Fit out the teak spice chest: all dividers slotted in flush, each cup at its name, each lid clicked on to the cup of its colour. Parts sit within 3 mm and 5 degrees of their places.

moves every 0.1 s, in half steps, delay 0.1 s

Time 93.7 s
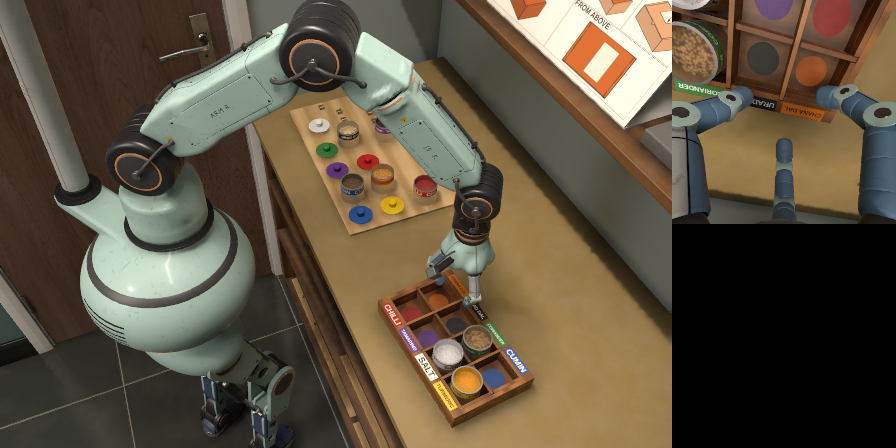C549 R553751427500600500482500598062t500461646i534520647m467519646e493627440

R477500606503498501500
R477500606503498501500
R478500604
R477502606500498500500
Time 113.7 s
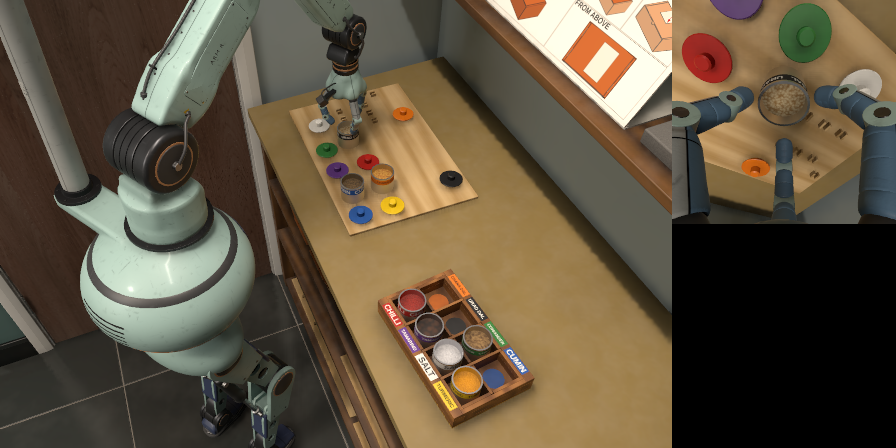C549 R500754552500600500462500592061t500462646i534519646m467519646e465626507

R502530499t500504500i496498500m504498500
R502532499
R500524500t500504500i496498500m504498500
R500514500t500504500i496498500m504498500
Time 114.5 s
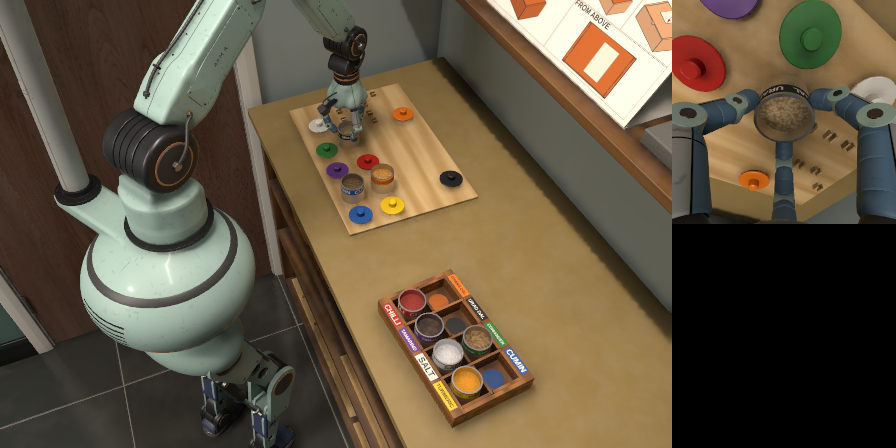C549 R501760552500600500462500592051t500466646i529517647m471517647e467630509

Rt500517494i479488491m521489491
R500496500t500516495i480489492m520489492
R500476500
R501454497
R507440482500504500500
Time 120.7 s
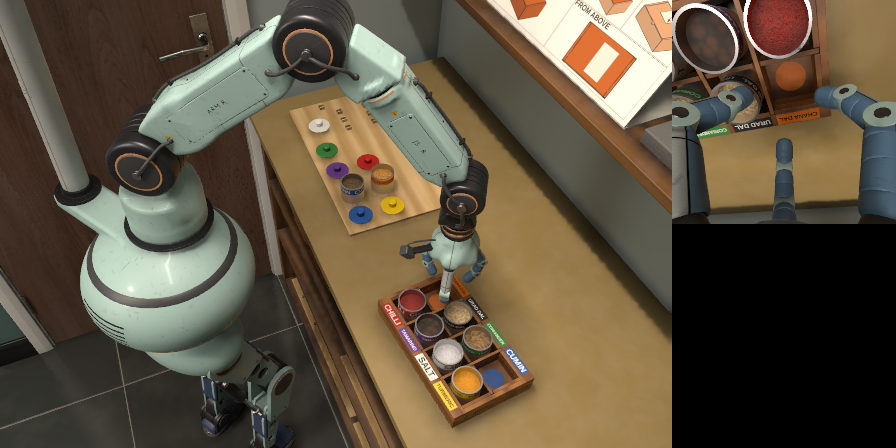C549 R547751430500600499528501596061t500461646i534519646m467520646e491624440

R470500596500488500500
R468500597501490502500
R470500596503490501500
R470500596502488499500
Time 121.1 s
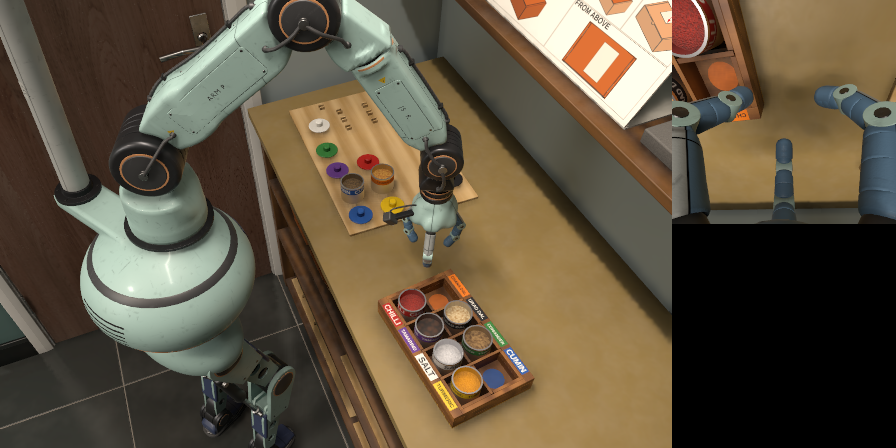C549 R540751451499600499520501598062t500461646i534519646m466520646e488620452

R470500596500488500500
R468500597501490502500
R468500597502490499500
R468500597502488499500
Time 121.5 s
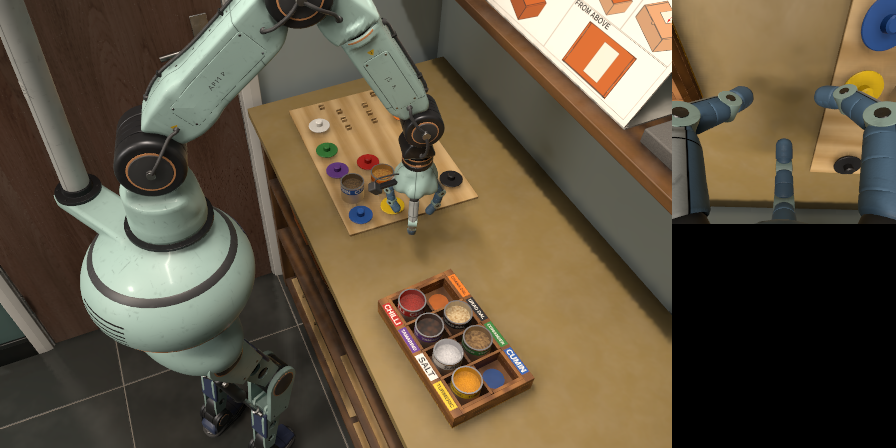C549 R533751473500600499511501599062t500461646i534519646m466520646e484618464

R470500596503488501500
R468502597503490501500
R470502596500490500500
R471500593500488500500
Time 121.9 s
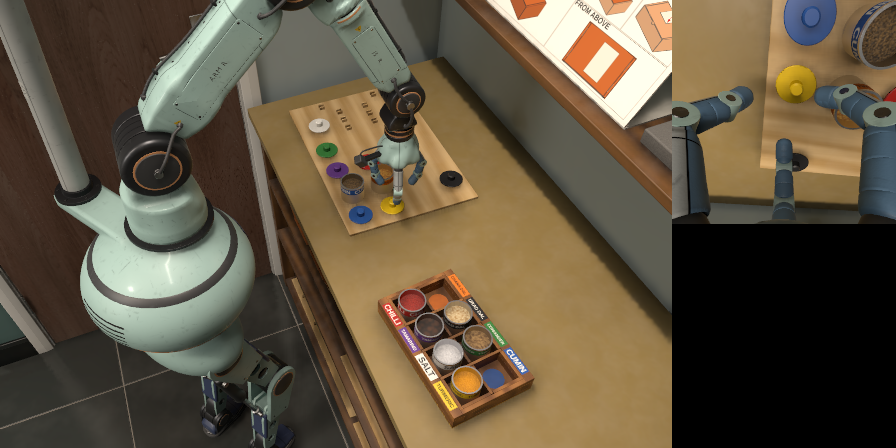C549 R526751494500600499503501600062t500461646i534519646m466520646e480617475

R472502586503488501500
R479512566503492501500
R487520541502494499500
R495514519
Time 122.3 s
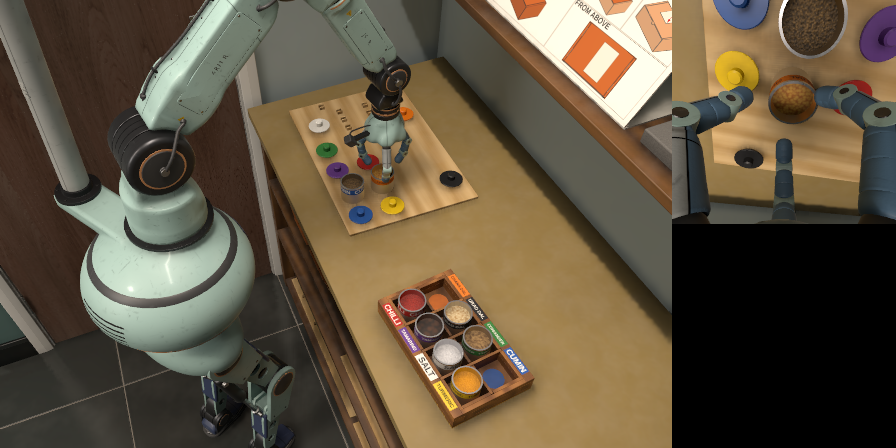C549 R520753511500600499495501600062t500461646i534519646m466520646e477619485

hold
hold
R499500498
hold
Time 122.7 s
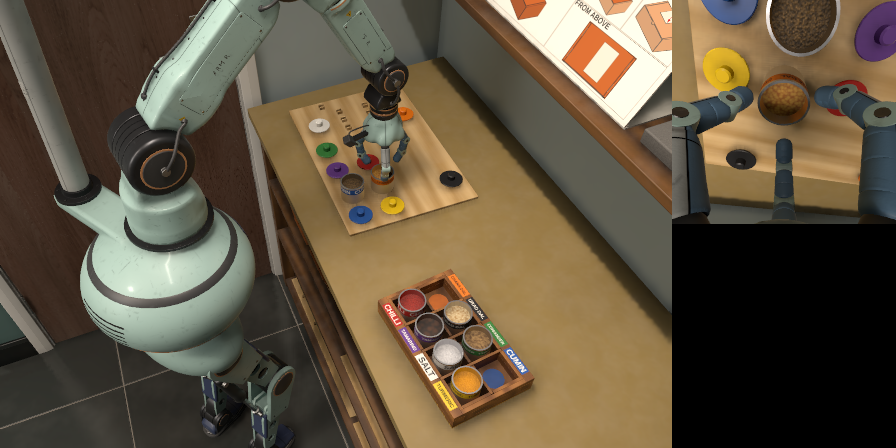C549 R520754512500600500494500600062t500461646i534519646m466520646e477621487

hold
R500514500
R500528500t500504500i496498500m504498500
R500530500
R500524500t500504500i496498500
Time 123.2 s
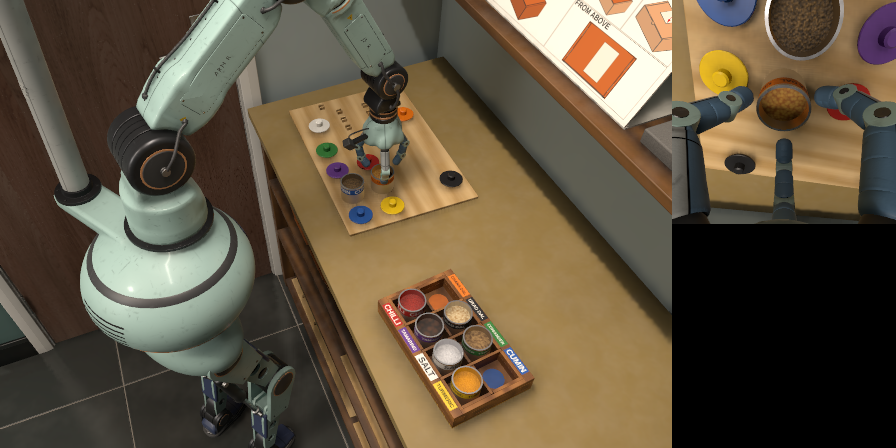C549 R520757512500600500494500600060t500462646i533519646m467519646e478622488

R500512500t500504500i496498500m503498500
Rt500504500i496498500m503498500
Rt500499500i500500501m503498500
Rt500505499i493496498m506496498
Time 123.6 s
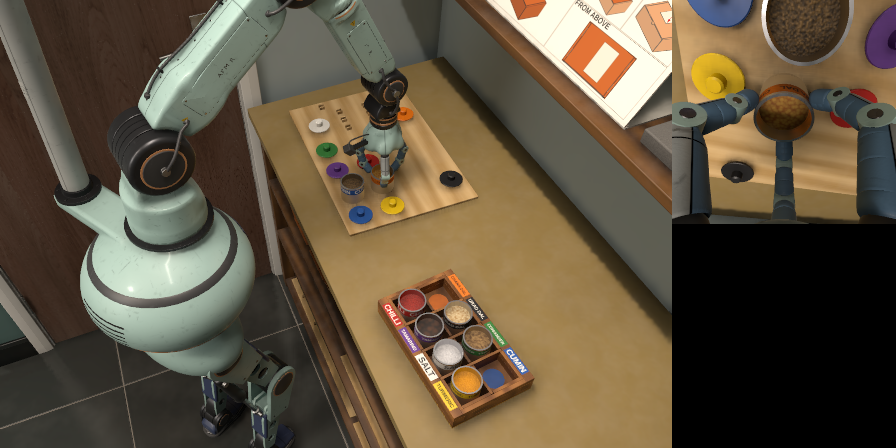C549 R520760512500600500494500600052t500466646i529517647m471517646e480624489

Rt500511497i485491494m514492495
Rt500517494i479487490m520488491
R499498498i480488491m519489492
R502480495500502500500
R505460487500504500500
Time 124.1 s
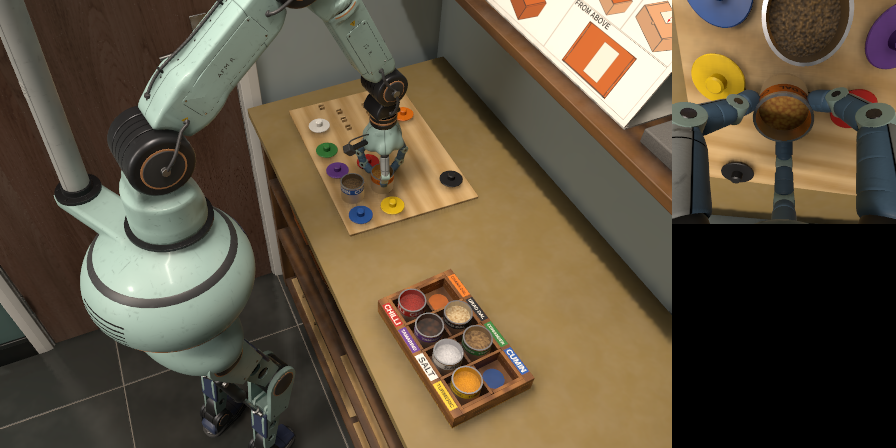C549 R520760512500600500494500600048t500468646i528516646m472516646e480624489

R513456455500508500500
R521464423500512500500
R530474404500514500500
R531484397498514501500
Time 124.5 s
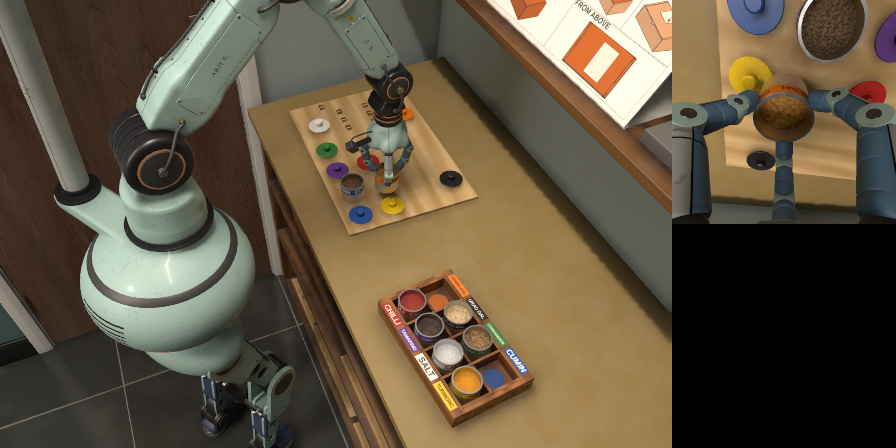C549 R523752503501600500500500600048t500468646i527516646m472516646e478618481

R531490395498514501500
R530490393500514500500
R532488392500514500500
R532488394498514501500
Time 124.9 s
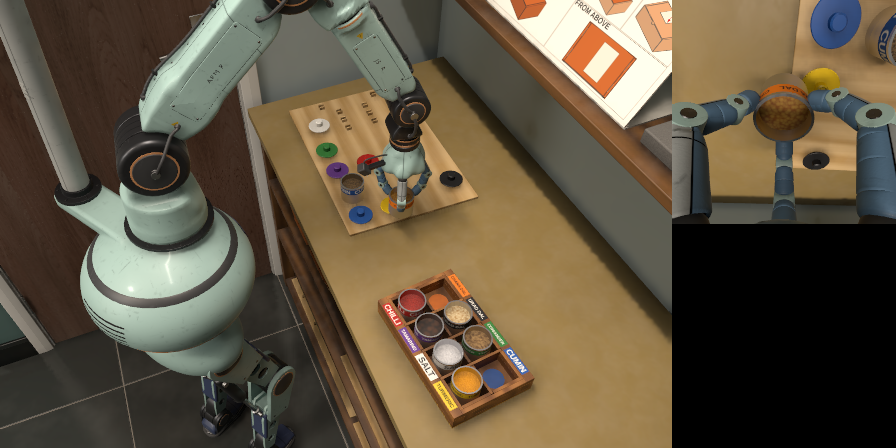C549 R530749480500600501511499599048t500468646i527516646m472516646e481616469

R531490397498514501500
R529490398498514501500
R532488392497514499500
R530490393499514498500
